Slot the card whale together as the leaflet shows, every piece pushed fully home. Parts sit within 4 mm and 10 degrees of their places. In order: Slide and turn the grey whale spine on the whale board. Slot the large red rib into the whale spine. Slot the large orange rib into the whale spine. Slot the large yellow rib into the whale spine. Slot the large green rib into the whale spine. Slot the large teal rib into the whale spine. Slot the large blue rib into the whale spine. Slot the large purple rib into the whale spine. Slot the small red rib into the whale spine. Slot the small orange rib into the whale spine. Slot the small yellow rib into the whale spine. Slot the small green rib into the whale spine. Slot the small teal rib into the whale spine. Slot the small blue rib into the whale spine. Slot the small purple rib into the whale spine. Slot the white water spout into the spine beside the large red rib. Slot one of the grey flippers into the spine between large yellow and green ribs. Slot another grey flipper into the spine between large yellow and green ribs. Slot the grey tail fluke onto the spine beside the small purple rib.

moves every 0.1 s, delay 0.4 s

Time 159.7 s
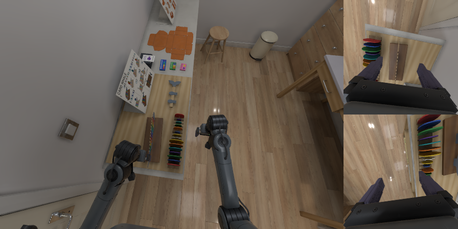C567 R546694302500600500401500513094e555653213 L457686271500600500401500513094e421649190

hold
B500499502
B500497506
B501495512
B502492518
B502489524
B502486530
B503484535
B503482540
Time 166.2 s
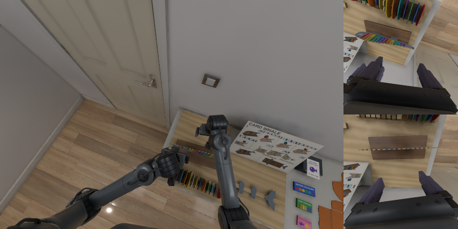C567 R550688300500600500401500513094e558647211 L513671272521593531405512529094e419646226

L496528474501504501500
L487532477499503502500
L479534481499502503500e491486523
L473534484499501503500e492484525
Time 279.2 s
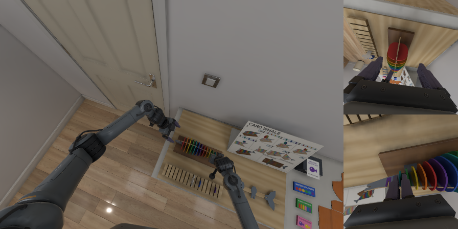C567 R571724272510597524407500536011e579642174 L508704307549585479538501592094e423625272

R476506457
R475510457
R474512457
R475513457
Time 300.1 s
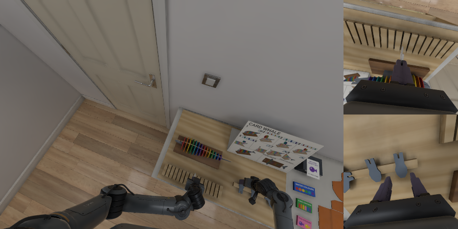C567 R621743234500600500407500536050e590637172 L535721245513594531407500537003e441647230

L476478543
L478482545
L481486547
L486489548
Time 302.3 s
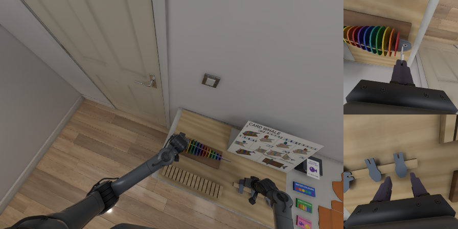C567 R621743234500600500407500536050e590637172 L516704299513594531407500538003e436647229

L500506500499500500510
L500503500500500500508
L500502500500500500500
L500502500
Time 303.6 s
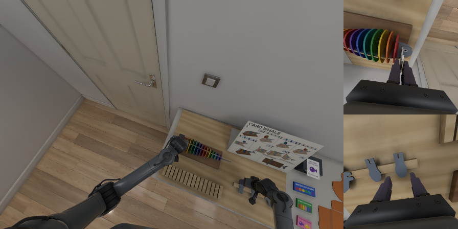C567 R621743234500600500407500536050e590637172 L516711299513594531407500538011e437647228

L496492504503529493500e514502473
L492501505503531493500e523500479
L490508505503533493500e527499495
L488514506503534492500e521498515
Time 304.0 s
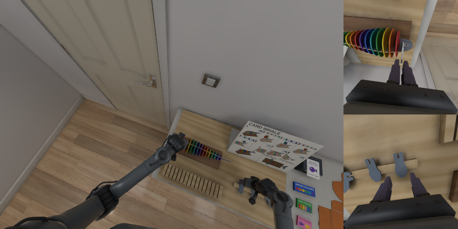C567 R621743234500600500407500536050e590637172 L517701299524593529417504556011e436648221

L487519507503534492511
L487523505503534492500
L488526504503533492500
L489527503502531493500
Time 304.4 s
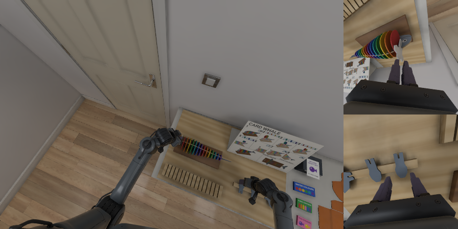C567 R621743234500600500407500536050e590638172 L513703302545588517454507588011e446648219

L490527503502530494500
L492523501502525495500
L494518499502517496500
L497511498501510498500
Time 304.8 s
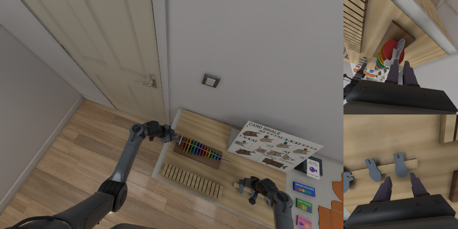C567 R621743234500600500407500536050e589637172 L507713304558581494504505600022e442644241

hold
L500501500
hold
hold
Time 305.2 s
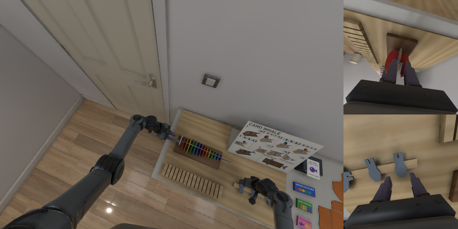C567 R621743234500600500407500536050e590637172 L505722304560577477536500593022e441637258

hold
R499506502 L504505498
R498512503500499500500 L508511495
R498514502 L510513495
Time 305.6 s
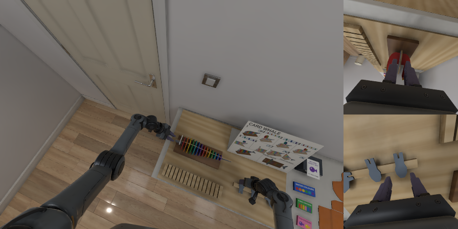C567 R621743234500600500407500536050e590637172 L504723304559577476538500593022e441636258

R499513500 L510513496
R500510500 L509512496
R500507501 L508509497
L504505499
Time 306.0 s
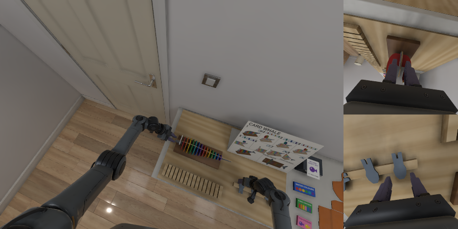C567 R620748235500600500407500536050e590638175 L507726303559577476538500593022e443636259

hold
R500500499
R500500499500500500460 L500500500500500500478
R500500500500500500460
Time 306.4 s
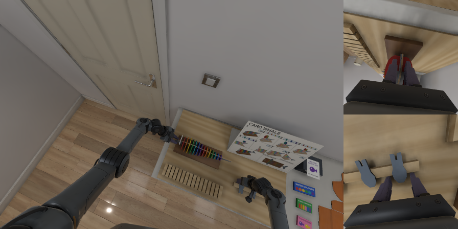C567 R620751235500600500407500536050e590639177 L511730301559577476538500593022e446634261

R500500500500500500460
hold
R500500500500500500460
R500500500500500500467
hold
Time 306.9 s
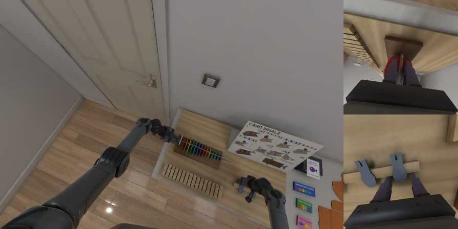C567 R620751235500600500407500536050e590639176 L510730301559577476538500593022e446634261

hold
hold
hold
R500491500
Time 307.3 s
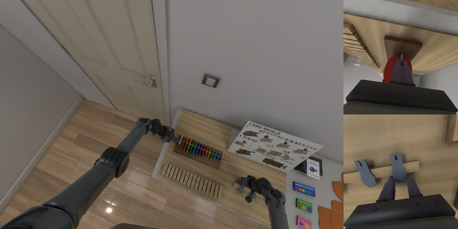C567 R620751235500600500407500536032e590639176 L510730302559577476537500593004e446634260

R500481501
R498473507
R495467515
R490464524
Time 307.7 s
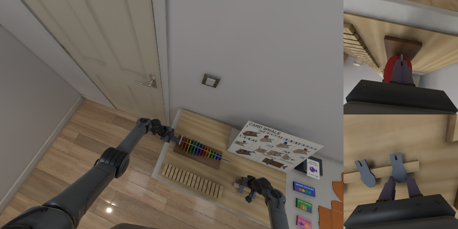C567 R620750235500600500407500536032e590638176 L510730302559577476537500593004e446635260

R484464531
R479469537
R476474541
R473480543
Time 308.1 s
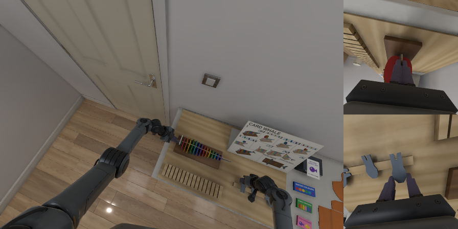C567 R618737240500600500407500536032e588639174 L510730302559577476537500593004e446634260

R471485543
R469489543
R469491543
R468495543
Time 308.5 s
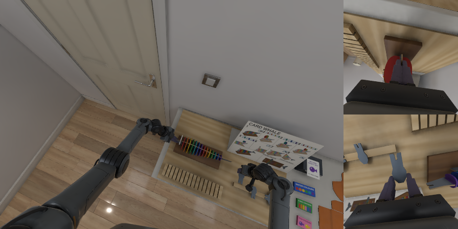C567 R609724256500600500407500536032e581644185 L510730302559577476537500593004e446635260

R468497543
R467499542
R466502541
R466505540
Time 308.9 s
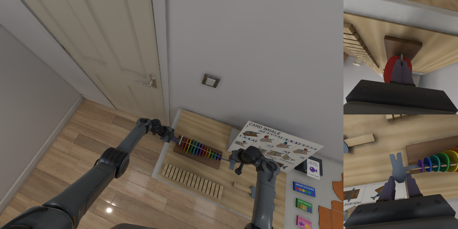C567 R595720275500600500407500536032e575646200 L510730302559577476537500593004e446635260

R466506540
R464508539
R463511537
R462514535
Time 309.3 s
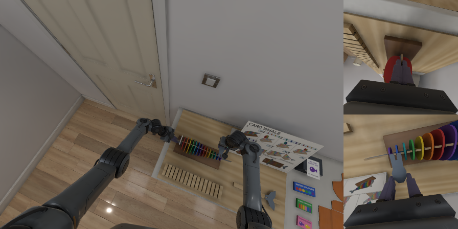C567 R580720294500600499407501536032e574645214 L510730302559577476537500593004e446635260

R462516532
R463520525501501501500
R468521517
R479516508500500500500
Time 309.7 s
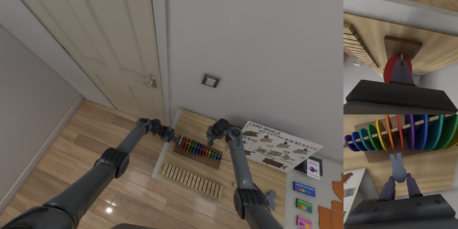C567 R564725311500600499407501536032e571641232 L510730302559577476537500593004e446635260

R489509502
R496504499
hold
hold
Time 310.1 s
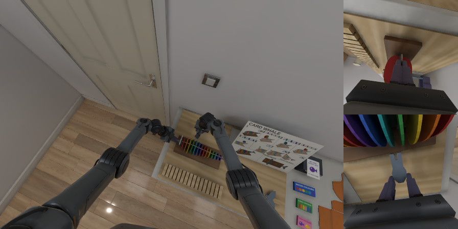C567 R549733321500600500407500537032e564634246 L510730302559577476537500593004e446635260

hold
hold
hold
hold
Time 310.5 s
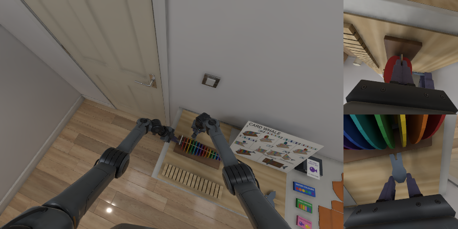C567 R547735321500600500407500536032e563634246 L510730302559577476537500593004e446635260

R499501498
R498501495500499500500
R497500493
R497500493
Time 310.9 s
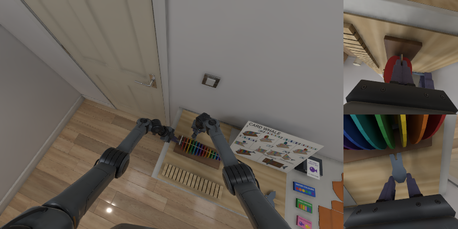C567 R547735321500600500407500536032e563634246 L510730302559577476537500593004e446635260

R497500492
R497500492
R497501491
R497500492
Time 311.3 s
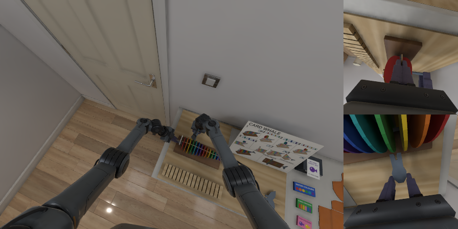C567 R546735319500600500407500535032e563636243 L510730302559577476537500593004e446635260

R497500492
R497500492
R497500493
R498500495500500500512
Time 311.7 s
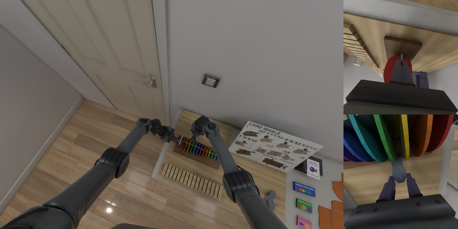C567 R545735315500600500407500536032e564638239 L510730302559577476537500593004e446635260

R499500498
hold
hold
hold
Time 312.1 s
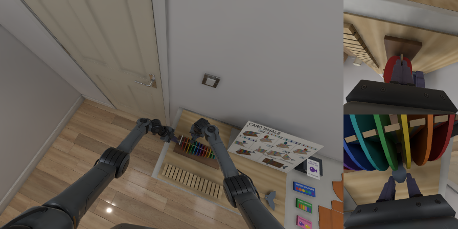C567 R543735312500600500407500535032e564640235 L510730302559577476537500593004e446635260

hold
hold
hold
R501492499
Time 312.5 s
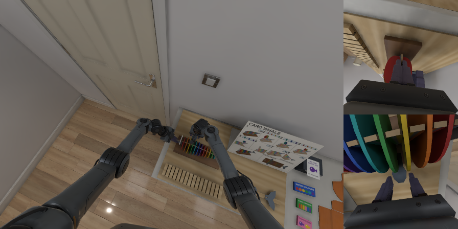C567 R543735312500600500407500535044e564640235 L510730302559577476537500593004e446635260

R502485499e505502493
R507485495
R513485491
R522483481
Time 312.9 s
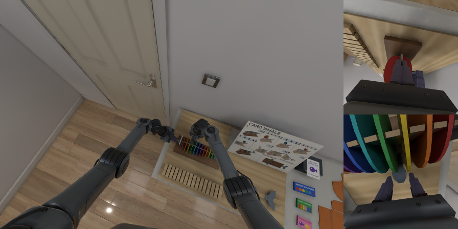C567 R543734312500600500407500535044e564640234 L510730302559577476537500593004e446635260

R532480475500500500506
R538483469
R539486467
R539491465
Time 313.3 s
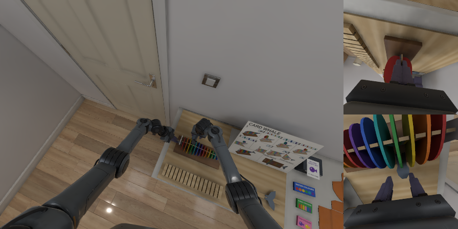C567 R547727309500600500406500535044e567643226 L510731301559577476537500593004e446635260

R539495464
R538498463
R538500462
R537503462e506499474
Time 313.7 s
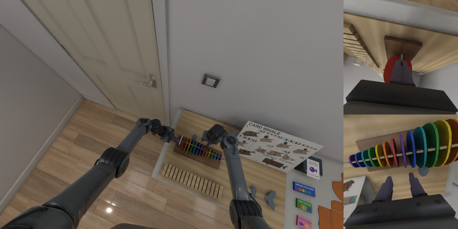C567 R564720295500600500406500535050e569647209 L510730302559577476537500593004e446634260

R537506463e510498476
R537507464
R536509463
R536511463
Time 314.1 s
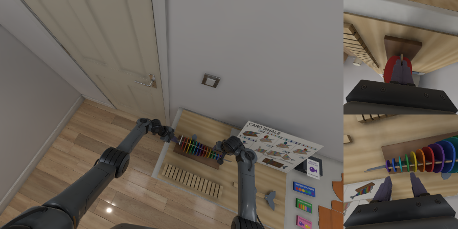C567 R581719279500600500406500535050e569647196 L510730302559577476537500593004e446634260

R537513463
R536514464
R536515464
R535516465
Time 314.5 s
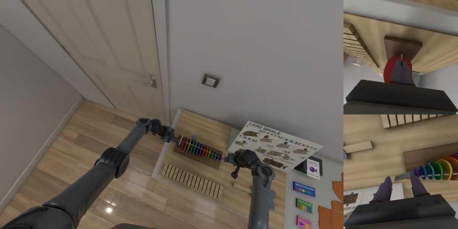C567 R597722262500600500406500535050e575645185 L510730302559577476537500593004e446635260

R536517466
R536519467
R536520468
R536521471
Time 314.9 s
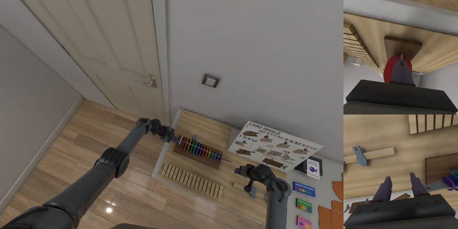C567 R613729246500600500406500535050e584641175 L510730302559577476537500593004e446635260

R534520477
R525515487
R516510495
R507505498
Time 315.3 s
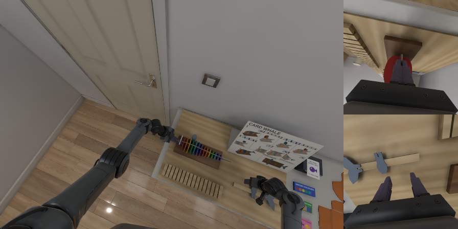C567 R629738232500600500406500535050e592636172 L510730302559577476537500593004e446635260

hold
hold
hold
hold
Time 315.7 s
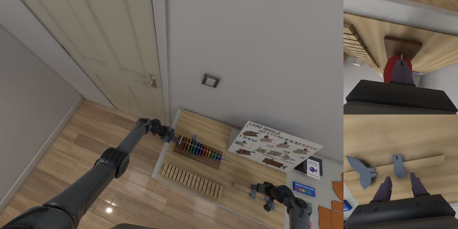C567 R639744227500600500407500535050e597635176 L510730302559577476537500593004e446635260

hold
hold
R499505502
R498511504
R498513504
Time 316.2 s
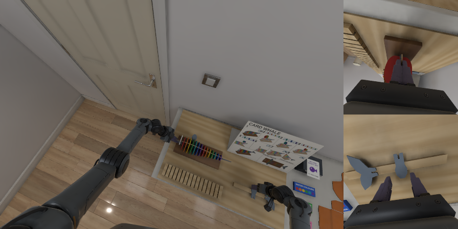C567 R639744227500600500406500535050e597635175 L510730302559577476537500593004e446635260

R500513502
R500511501
R500507500
R500503500
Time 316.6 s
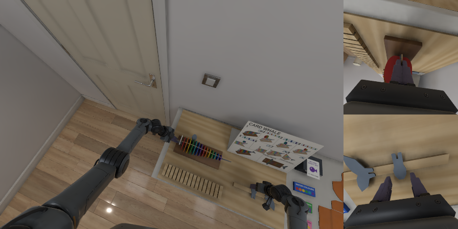C567 R638748228500600500406500535050e597636178 L510730302559577476537500593004e446635260

hold
hold
R500500499500501500460
R500500499500501500460
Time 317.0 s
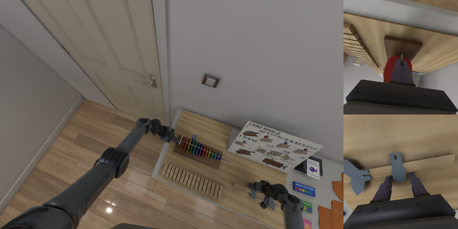C567 R639751228500600500406500535050e597637181 L510730302559577476537500593004e446635260

R500500500500500500460
hold
hold
R500500499500500500460
hold
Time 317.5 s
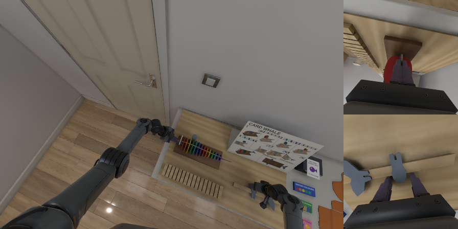C567 R638751228500600500407500536050e597637181 L510730302559577476537500593004e446635260

hold
hold
hold
hold
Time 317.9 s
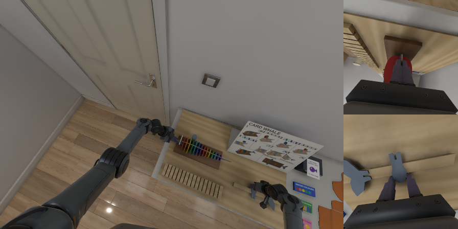C567 R638751228500600500407500536032e597637181 L510730302559577476537500593004e446635260

hold
R500492500500497500500
R499484501500492500500
R494483502500481500500
R486486504500470500500
R476487507500464500500
R467488510500463500500
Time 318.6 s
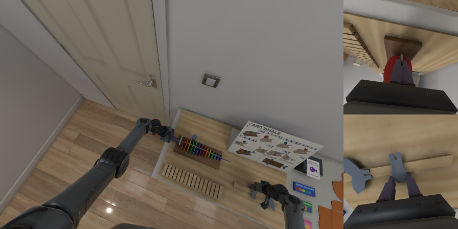C567 R638748228500600500405500531032e597636178 L510730302559577476537500593004e446634260

R458490512500463500500
R452492514500464501500
R449493515500466501500
R449494515500469500500
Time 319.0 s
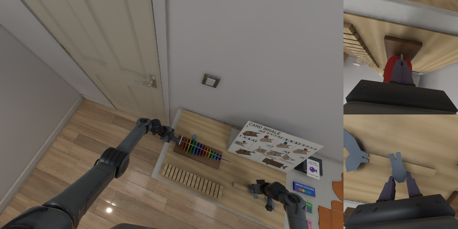C567 R628742231501600500402501480032e601631172 L510730302559577476537500593004e446634260

R449495515500471500500
R449496515500472500500
R449496515500472500500
R448496515500472501500
